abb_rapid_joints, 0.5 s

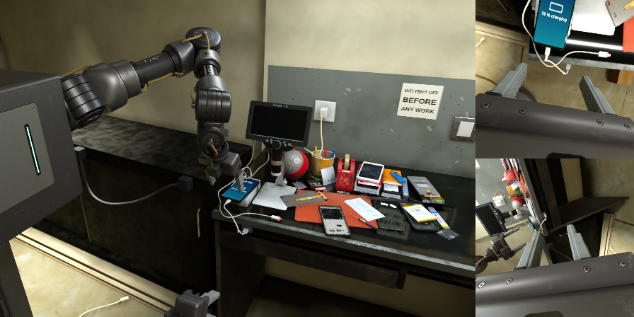R joints 67 16 -107 94 -5 -1 -26, 459 138 804, 4 91 -41, -2 -41 -91, 40. L joints 124 64 -144 136 -84 -17 61, 334 513 879, 4 37 -93, 99 -11 0, 86. Torso joints 683. Camera 712 -356 1400, -33 84 -42, 93 37 0
T_ROB_R: MoveAbsJ [66.5,15.8,-106.6,94.2,-4.6,-0.9,-25.8], vmax, fine, tool0;
T_ROB_R: g_MoveTo 40.2;
T_ROB_L: MoveAbsJ [124.0,64.5,-143.9,136.1,-83.7,-17.0,61.3], vmax, fine, tool0;
T_ROB_L: g_MoveTo 86.5;
Set_torso [683.2];

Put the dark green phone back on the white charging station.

Stop;
